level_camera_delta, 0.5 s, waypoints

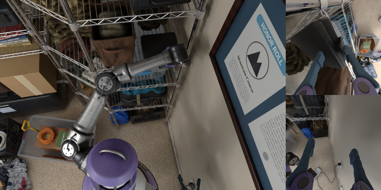R 259 1349 46, 6 61 79, 97 14 -18, 100. L 106 938 597, -18 89 43, -8 42 -90, 56. Camera 2257, -1 92 39, 100 1 0

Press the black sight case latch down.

R500500500 L498511511482500498500
